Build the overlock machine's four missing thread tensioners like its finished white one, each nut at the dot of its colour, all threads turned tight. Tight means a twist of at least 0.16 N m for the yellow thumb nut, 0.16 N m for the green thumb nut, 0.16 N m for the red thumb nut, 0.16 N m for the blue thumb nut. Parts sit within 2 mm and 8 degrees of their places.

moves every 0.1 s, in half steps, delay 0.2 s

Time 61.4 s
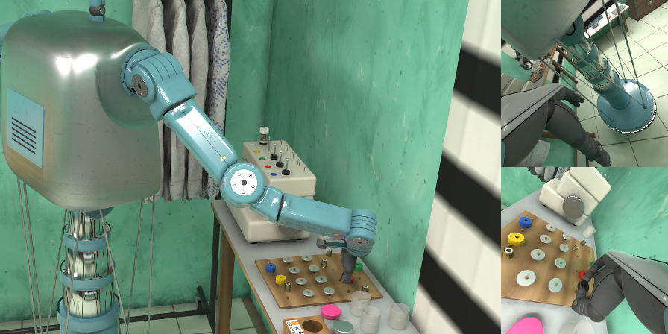C523 R575739628500600500516500599008t518531606i518562608m506545563e508671608 L387735742494600506438491578096t515512623i521394624m504394625e321644772

R500496500
R500480500
R499458502
R491436514500502500500
R481424529500506500500
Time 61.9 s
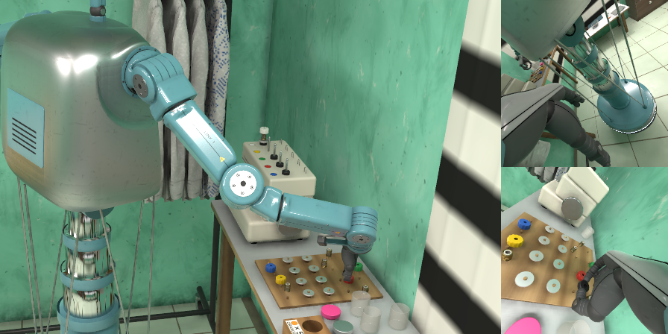C523 R576737627500600500516500599008t518531606i518562608m506545563e507672607 L387735742494600506438491578096t515512623i521394624m504394625e321644772

R469424550502510501500
R459428565502512501500
R454432574502512501500
R455434575500512500500
R454436576503512500500
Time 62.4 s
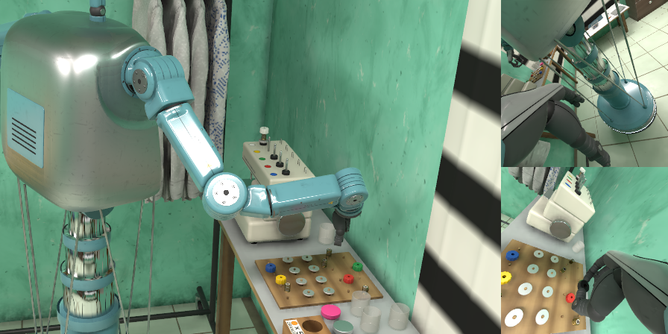C523 R568717639500600499524501597008t518531606i518562608m506545563e498675600 L387735742494600506438491578096t515512623i521394624m504394625e321644772

R454436576503514500500
R453436575502514501500e497512519
R454434576502512501500e506510524
R454438579502512501500e515506528
R456442580502512501500e523504532
